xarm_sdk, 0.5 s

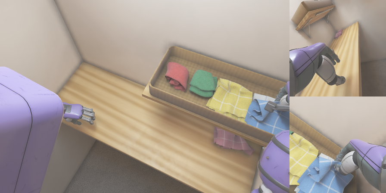R 596 -410 1175, 10 -1 -99, 99 0 10, 0, tips 15 43 122, 21 57 125, 4 57 124, -13 53 122. L 375 220 888, 12 -25 -96, -43 86 -28, 46, tips 15 -16 124, 21 -77 125, 4 -78 125, -13 -78 122. Base. Camera 183 -213 1748, 42 26 -87, 44 -90 -5
right.set_servo_cartesian([595.9, -410.4, 1174.7, 174.1, 0.4, 89.9])
right.set_gripper_position(0)
right.move_thumb(14.7, 43.4, 121.6)
right.move_index(21.3, 56.6, 124.6)
right.move_middle(3.6, 56.5, 124.2)
right.move_ring(-12.7, 53.0, 121.8)
left.set_servo_cartesian([374.6, 220.1, 887.7, -164.0, -0.1, -153.6])
left.set_gripper_position(411)
left.move_thumb(14.8, -16.2, 124.2)
left.move_index(21.3, -77.2, 125.5)
left.move_middle(3.8, -77.9, 125.5)
left.move_ring(-12.9, -78.1, 121.7)
base.move(0.0, 0.0, 0.0)

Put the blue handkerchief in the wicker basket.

right.set_servo_cartesian([624.7, -409.1, 1153.8, 169.0, 0.3, 89.9])
right.move_thumb(16.8, 51.3, 118.2)
right.move_index(20.6, 48.7, 121.6)
right.move_middle(3.9, 54.8, 123.1)
right.move_ring(-12.7, 53.8, 121.8)
left.set_servo_cartesian([374.7, 220.0, 887.4, -164.0, -0.1, -153.6])
left.set_gripper_position(415)
left.move_thumb(15.0, -16.5, 124.2)
left.move_index(21.3, -76.9, 125.5)
left.move_middle(3.9, -77.7, 125.4)
left.move_ring(-12.9, -77.9, 121.7)
base.move(-0.3, 0.0, 0.0)
